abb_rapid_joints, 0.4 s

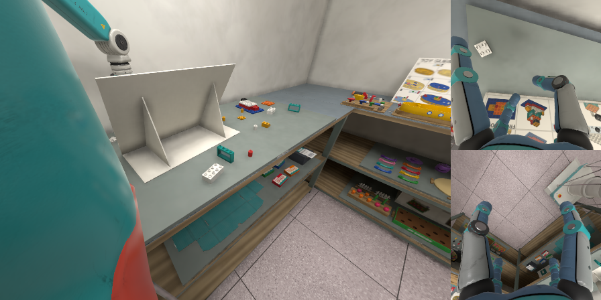R joints 77 75 -55 98 -81 103 132, 456 -360 350, 0 0 -100, 1 100 0, 126, tips 0 -73 123, 72 0 123, 0 72 123, -72 0 123. L joints 34 109 -86 79 -52 47 23, 215 743 125, 1 2 -100, 51 86 2, 32, tips 0 23 123, 96 0 108, 0 -23 123, -96 0 108. Torso joints 515. Base. Head 52 34. Camera 131 69 327, 51 65 -57, 78 -62 0
T_ROB_R: MoveAbsJ [76.6,74.7,-54.7,98.1,-80.6,103.4,132.5], vmax, fine, tool0;
T_ROB_R: g_MoveTo 126.1;
T_ROB_R: Set_thumb [0.0,-72.6,123.2];
T_ROB_R: Set_index [72.4,0.0,123.3];
T_ROB_R: Set_middle [0.0,72.5,123.2];
T_ROB_R: Set_ring [-72.5,0.0,123.2];
T_ROB_L: MoveAbsJ [33.9,109.4,-85.8,78.5,-51.6,47.3,22.5], vmax, fine, tool0;
T_ROB_L: g_MoveTo 32.5;
T_ROB_L: Set_thumb [0.0,22.9,122.6];
T_ROB_L: Set_index [96.3,0.0,108.4];
T_ROB_L: Set_middle [0.0,-22.9,123.0];
T_ROB_L: Set_ring [-96.0,0.0,108.5];
Set_torso [515.4];
Set_base [0.0,0.0,0.0];
Set_head [51.6,34.5];

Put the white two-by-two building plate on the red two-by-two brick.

T_ROB_R: MoveAbsJ [76.6,74.7,-54.7,98.2,-80.6,103.4,132.5], vmax, fine, tool0;
T_ROB_R: Set_thumb [0.0,-72.5,123.2];
T_ROB_R: Set_index [72.3,0.0,123.3];
T_ROB_R: Set_middle [0.0,72.3,123.3];
T_ROB_R: Set_ring [-72.3,0.0,123.3];
T_ROB_L: MoveAbsJ [31.1,109.9,-87.9,79.1,-47.8,43.7,30.0], vmax, fine, tool0;
T_ROB_L: g_MoveTo 32.3;
T_ROB_L: Set_thumb [0.0,23.1,122.5];
T_ROB_L: Set_index [96.4,0.0,108.3];
T_ROB_L: Set_middle [0.0,-22.5,122.9];
T_ROB_L: Set_ring [-96.0,0.0,108.9];
Set_base [-0.1,0.0,0.0];
Set_head [51.5,34.5];
